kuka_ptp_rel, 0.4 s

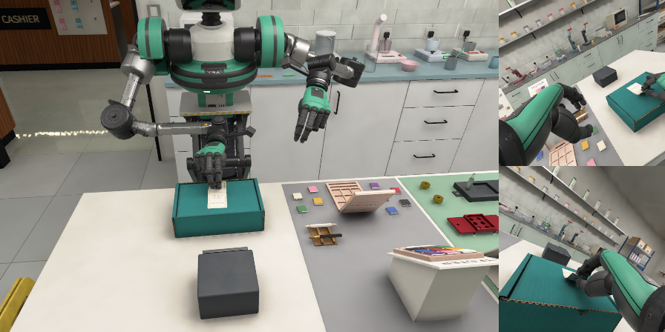R joints 52 24 -82 109 -30 -93 97, 520 -9 950, 68 -3 -73, 70 -26 67, 0, tips 15 45 123, 24 54 126, 6 58 123, -10 43 56, -22 42 51. L joints 22 70 -8 129 62 -58 40, 479 220 1072, 21 -30 -93, -96 12 -26, 41, tips 15 -19 124, 23 -75 125, 6 -75 125, -10 -41 66, -21 -39 59. Torso joints 289. Base. Camera 1266 3 1485, -84 9 -54, 10 99 0

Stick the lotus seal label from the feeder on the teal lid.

R: PTP_REL {A1 1.03, A2 0.85, A3 3.18, A4 1.19, A5 7.59, A6 1.65, A7 -4.50}
R: SET_thumb({thumb_x -0.7, thumb_y -3.0, thumb_z 1.1})
R: SET_index({index_x -0.1, index_y 2.1, index_z 0.4})
R: SET_middle({middle_x 0.1, middle_y 1.8, middle_z 1.4})
L: PTP_REL {A1 0.09, A2 -0.06, A3 -0.09, A4 -0.03, A5 -0.03, A6 -0.04, A7 -0.01}
L: GRIP(41.0)
